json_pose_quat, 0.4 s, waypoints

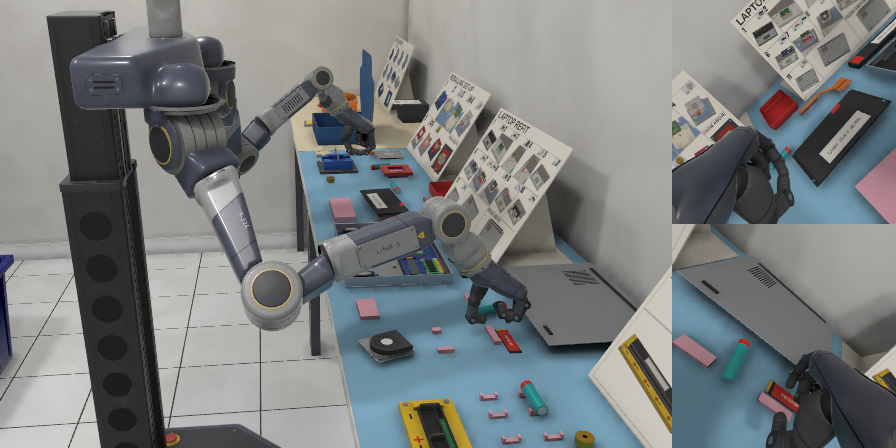R 596 -297 23, -3 0 -100, 100 4 -3, 19, tips 17 23 106, 17 71 108, 6 43 74, -10 40 66, -21 39 59. L 460 502 113, 0 0 -100, -99 17 0, 0, tips 17 -41 106, 20 -50 107, 7 -45 63, -10 -43 56, -22 -42 51. Base. Camera 219 -1321 620, 9 93 -36, 100 -10 0
{"right": {"position": [0.596, -0.297, 0.023], "rotation": [0.011, -0.693, -0.721, 0.009], "gripper": 0.019, "thumb": [0.017, 0.023, 0.106], "index": [0.017, 0.071, 0.108], "middle": [0.006, 0.043, 0.074], "ring": [-0.010, 0.040, 0.066], "little": [-0.021, 0.039, 0.059]}, "left": {"position": [0.460, 0.502, 0.113], "rotation": [0.003, 0.645, -0.764, 0.001], "gripper": 0.000, "thumb": [0.017, -0.041, 0.106], "index": [0.020, -0.050, 0.107], "middle": [0.007, -0.045, 0.063], "ring": [-0.010, -0.043, 0.056], "little": [-0.022, -0.042, 0.051]}, "base": [0.000, 0.000, 0.000]}

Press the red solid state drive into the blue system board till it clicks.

{"right": {"position": [0.594, -0.267, 0.002], "rotation": [0.014, -0.699, -0.715, 0.012], "thumb": [0.017, 0.024, 0.106], "middle": [0.006, 0.043, 0.075]}, "left": {"thumb": [0.020, -0.056, 0.095], "index": [0.022, -0.035, 0.096], "little": [-0.021, -0.042, 0.051]}}
